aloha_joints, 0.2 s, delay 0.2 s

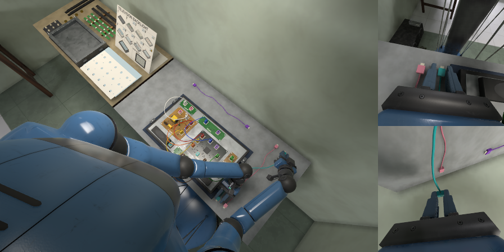R joints 10 10 84 33 -50 -24, 660 -226 111, 74 29 -60, -16 95 26, 17. L joints -44 27 45 33 -108 45, 267 -127 26, -74 0 -67, -1 100 1, 25. Torso joints 748. Base. Camera 153 -95 1155, 24 31 -92, 70 -71 -6
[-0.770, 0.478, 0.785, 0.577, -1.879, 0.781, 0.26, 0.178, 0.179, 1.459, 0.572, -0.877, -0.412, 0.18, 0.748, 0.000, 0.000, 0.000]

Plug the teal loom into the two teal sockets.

[-0.764, 0.515, 0.694, 0.564, -1.837, 0.745, 0.26, 0.178, 0.178, 1.461, 0.572, -0.877, -0.412, 0.00, 0.748, 0.000, 0.000, 0.000]
